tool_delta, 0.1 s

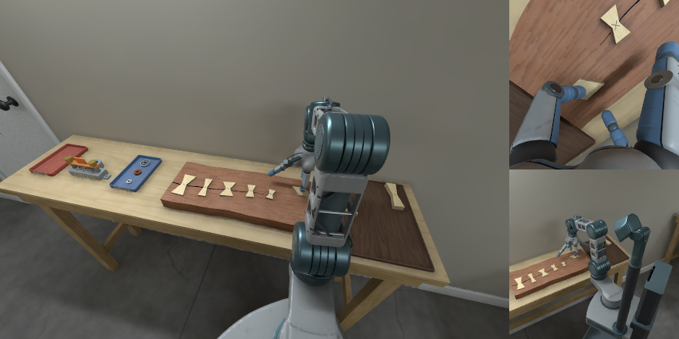R 181 570 559, 0 100 1, 22 -1 98, 46, tips 0 -33 158, 123 0 139, 0 33 157, -123 0 139. Base. Camera 647, 0 67 74, 100 0 0

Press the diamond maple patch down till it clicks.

R499505505499500500501t500500500i501500500m500499500r500500499
